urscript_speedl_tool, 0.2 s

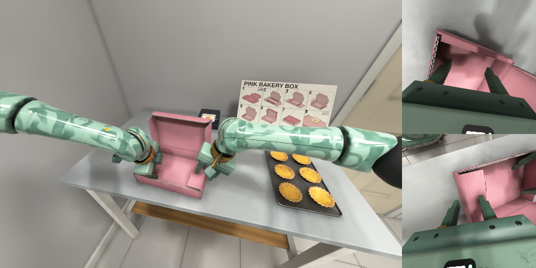R 12 397 291, -36 93 11, -90 -37 24, 44. L -175 426 351, 4 91 41, 9 -41 91, 77. Base. Head 12 37. Camera 457, 0 61 80, 100 0 0

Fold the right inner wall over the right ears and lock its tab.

speedl(in_tool([-0.002, 0.019, 0.033, 0.53, 0.02, 0.00]), a=5) # right
rq_move(153) # right
speedl(in_tool([0.000, 0.000, 0.000, 0.00, 0.00, 0.00]), a=5) # left
rq_move(73) # left
set_base([0.000, 0.000, 0.00])
set_head([0.00, 0.00])
